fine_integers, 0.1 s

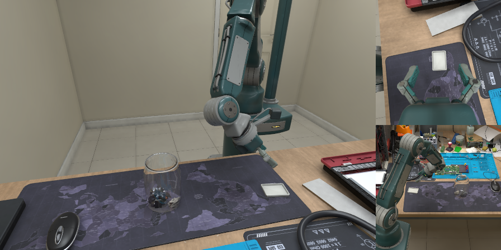R 471 -106 876, 7 71 -70, 100 -9 1, 69. Camera 964 -401 1232, -89 12 -44, 14 99 0
47140,-10594,87572,-18381,-16931,-7859,6950

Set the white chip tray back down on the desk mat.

done
